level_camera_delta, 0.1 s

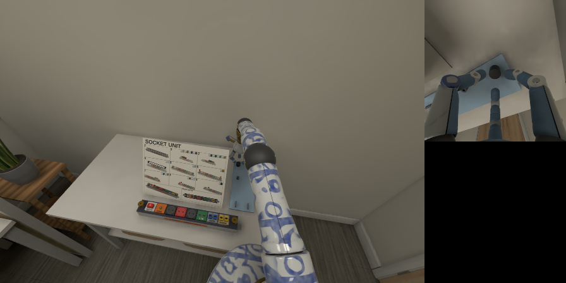R 157 754 645, 0 100 -1, 94 0 33, 38, tips 0 -27 146, 23 13 147, -23 14 147. Base. Camera 812, 0 69 73, 100 0 0

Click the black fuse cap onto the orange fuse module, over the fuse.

R499507501500500499494t500504500i496498500m504497500 B500500500
